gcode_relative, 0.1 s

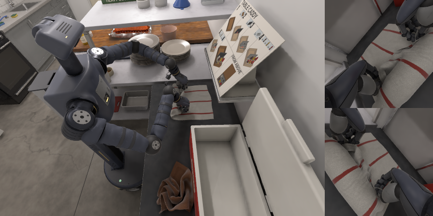R 531 43 33, -13 -2 -99, 98 17 -13, 0, tips 16 45 122, 20 58 126, 4 59 125, -13 53 122, -28 55 109. L 562 225 33, -12 6 -99, -89 43 14, 0, tips 16 -45 122, 21 -59 126, 4 -56 125, -13 -51 121, -27 -53 109. Base. Camera 407 -580 848, 0 62 -78, 99 -11 -9

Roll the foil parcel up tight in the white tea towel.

T1 G91 G1 X-3.4 Y0.4 Z0.5 A-0.2 B0.1 C-0.1 S0.0
T2 G91 G1 X-2.9 Y0.2 Z0.0
